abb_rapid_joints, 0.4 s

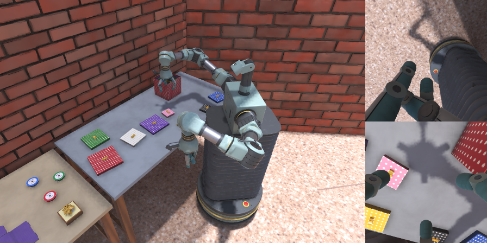R joints 118 58 -102 94 -120 126 -48, 477 -377 1000, -1 -2 -100, -78 -63 2, 85, tips 0 -56 147, 42 24 147, -41 24 146. L joints 143 64 -117 97 -119 139 -68, 402 421 1085, 0 0 -100, 69 -72 0, 32, tips 0 -34 130, 16 -14 157, -15 -7 155. Torso joints 259. Base. Camera 487 1148 1936, -6 -76 -64, -100 9 -1
T_ROB_R: MoveAbsJ [117.9,57.6,-102.5,94.1,-119.7,126.1,-47.6], vmax, fine, tool0;
T_ROB_R: g_MoveTo 85.5;
T_ROB_R: Set_thumb [0.0,-56.3,146.6];
T_ROB_R: Set_index [42.0,24.2,146.5];
T_ROB_R: Set_middle [-41.1,23.7,146.2];
T_ROB_L: MoveAbsJ [142.8,63.9,-117.1,96.8,-119.2,139.2,-68.0], vmax, fine, tool0;
T_ROB_L: g_MoveTo 31.9;
T_ROB_L: Set_thumb [0.0,-33.6,130.0];
T_ROB_L: Set_index [16.4,-14.4,156.6];
T_ROB_L: Set_middle [-14.7,-7.4,155.4];
Set_torso [259.3];
Set_base [0.0,0.0,0.0];

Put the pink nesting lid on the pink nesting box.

T_ROB_R: MoveAbsJ [105.3,52.0,-94.2,104.8,-118.7,117.3,-21.7], vmax, fine, tool0;
T_ROB_R: g_MoveTo 49.9;
T_ROB_R: Set_thumb [0.0,-39.7,141.6];
T_ROB_R: Set_index [23.8,14.1,133.0];
T_ROB_R: Set_middle [-23.9,13.5,132.9];
T_ROB_L: MoveAbsJ [142.9,63.9,-117.1,96.8,-119.2,139.2,-67.9], vmax, fine, tool0;
T_ROB_L: g_MoveTo 32.4;
T_ROB_L: Set_thumb [0.0,-33.3,130.1];
T_ROB_L: Set_index [16.5,-14.4,156.8];
T_ROB_L: Set_middle [-15.0,-7.8,155.3];
Set_base [0.1,0.0,0.0];
